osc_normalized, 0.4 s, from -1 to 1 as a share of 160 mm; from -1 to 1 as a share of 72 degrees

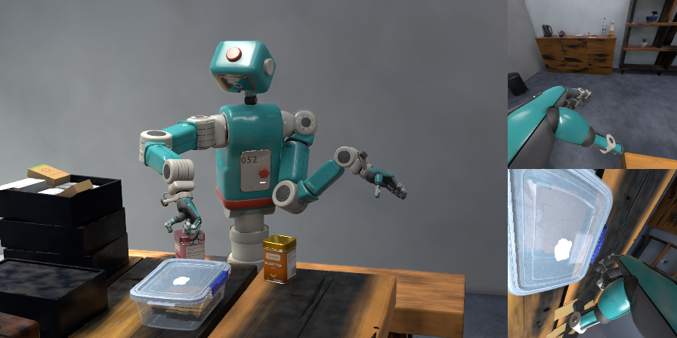R 500 -298 180, 55 -56 -61, 19 80 -57, 31, tips 10 3 72, 10 59 73, 4 29 49, -6 26 44, -14 25 39. L 355 293 197, 77 -3 -63, -2 -100 1, 63, tips 10 8 81, 14 -69 82, 3 -70 83, -8 -70 80, -19 -69 68. Camera 2145 -579 706, -94 26 -22, 27 96 -2

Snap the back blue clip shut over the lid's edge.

[-0.364, -0.410, -0.146, -0.625, 0.222, 0.597, 0.04, 0.000, 0.000, 0.000, 0.000, 0.000, 0.000, 0.000, 0.000, 0.000, 0.000, 0.000, 0.000, 0.000, 0.000, 0.000, 0.000, 0.000, 0.000, 0.000, 0.000, 0.000, -1.00, 0.000, 0.000, 0.000, 0.000, 0.000, 0.000, 0.000, 0.000, 0.000, 0.000, 0.000, 0.000, 0.000, 0.000, 0.000]
